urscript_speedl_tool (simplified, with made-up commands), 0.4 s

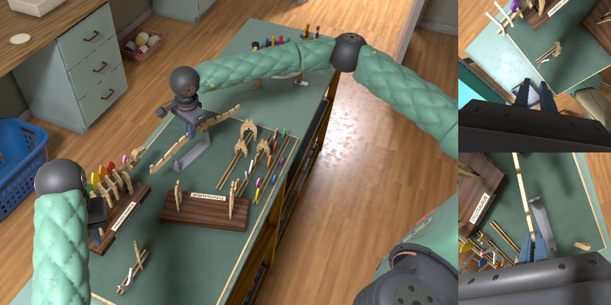R -124 918 927, 0 100 0, -71 0 70, 5. L -306 793 465, 0 100 0, 97 0 26, 20. Camera 1069, 0 73 68, 100 0 0

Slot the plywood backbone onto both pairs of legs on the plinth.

right: speedl(in_tool([0.074, -0.130, -0.044, -0.01, 0.00, 0.65]), a=5)
right: rq_move(255)
left: speedl(in_tool([0.000, 0.000, 0.000, 0.00, 0.00, 0.00]), a=5)
left: rq_move(208)
